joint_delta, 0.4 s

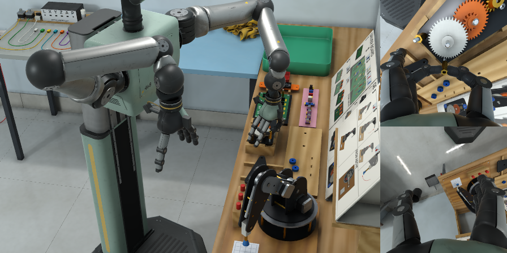R joints 158 51 -131 125 -83 40 61, 400 -295 396, 1 -1 -100, 0 100 -1, 126, tips 0 -75 145, 23 74 147, 0 74 147, -23 74 147. L joints 89 65 -109 119 -71 -7 28, 411 313 73, -1 -6 -100, 41 91 -6, 6, tips 0 14 128, 23 -78 145, 0 -9 130, -23 -84 143. Torso joints 739. Camera 1134 -1301 1353, -46 68 -57, 84 54 -4

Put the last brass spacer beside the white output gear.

R502499501498498503498500i500500500m500500500 L491494478488528487489494t500489493i500500500m500517488r500496497 T498
